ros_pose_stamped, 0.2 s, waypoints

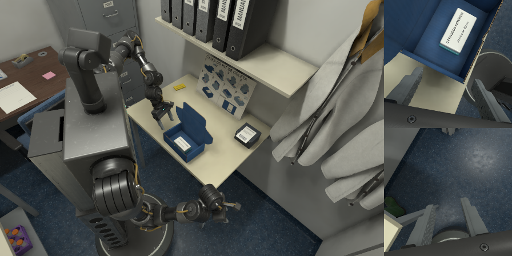R 455 -298 135, 39 -14 -91, -34 -94 0, 40. L 336 295 128, 25 -32 -91, -78 -62 0, 77. Base. Camera 160 -554 1138, 23 59 -77, 95 -31 5
right_pose: {position: {x: 0.4546, y: -0.2980, z: 0.1353}, orientation: {x: 0.962, y: -0.169, z: 0.211, w: 0.038}}
right_gripper: {position: 0.0405}
left_pose: {position: {x: 0.3356, y: 0.2949, z: 0.1284}, orientation: {x: 0.882, y: -0.424, z: 0.187, w: 0.090}}
left_gripper: {position: 0.0767}
base: {forward: 0.0000, left: 0.0000, turn_left: 0.000}

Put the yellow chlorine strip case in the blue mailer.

right_pose: {position: {x: 0.4546, y: -0.2985, z: 0.1355}, orientation: {x: 0.962, y: -0.169, z: 0.210, w: 0.038}}
left_pose: {position: {x: 0.3057, y: 0.3490, z: 0.1291}, orientation: {x: 0.909, y: -0.362, z: 0.192, w: 0.077}}
base: {forward: -0.0002, left: 0.0000, turn_left: 0.000}
